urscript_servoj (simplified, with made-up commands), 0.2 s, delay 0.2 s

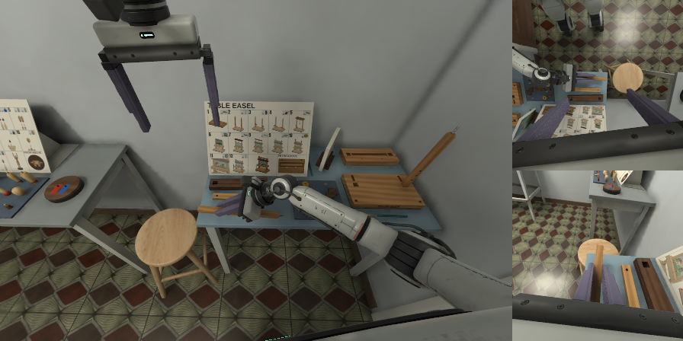R joints 34 19 -54 79 -108 45 -47, 507 58 778, 22 75 -63, 96 -27 1, 18. L joints 117 19 -98 75 114 -97 56, 502 88 1135, 0 0 -100, 0 100 0, 128. Torso joints 392. Base. Head -8 48. Camera 148 -12 1359, 66 -10 -74, -15 -99 0
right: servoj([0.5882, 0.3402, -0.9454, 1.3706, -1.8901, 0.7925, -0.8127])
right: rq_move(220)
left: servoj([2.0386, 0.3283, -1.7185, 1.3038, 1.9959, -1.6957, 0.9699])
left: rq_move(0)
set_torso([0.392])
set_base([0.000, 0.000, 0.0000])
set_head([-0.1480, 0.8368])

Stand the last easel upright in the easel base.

right: servoj([0.7905, 0.4562, -0.9939, 1.5323, -1.9846, 1.1438, -0.5376])
right: rq_move(254)
set_head([-0.1455, 0.8341])
